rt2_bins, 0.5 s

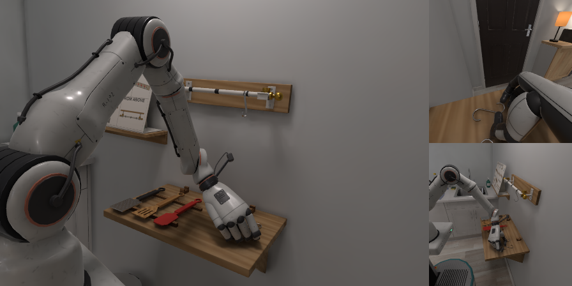R 642 -21 0, 48 -21 -85, -40 -92 0, 14, tips 24 41 154, 25 90 156, 9 62 105, -14 57 93, -30 56 84. Base. Camera -42 -453 448, 73 65 -20, 67 -74 7

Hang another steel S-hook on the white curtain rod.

0 128 128 128 128 128 128 255 129 141 124 130 118 124 128 127 124 128 129 124 128 128 125 128 128 128
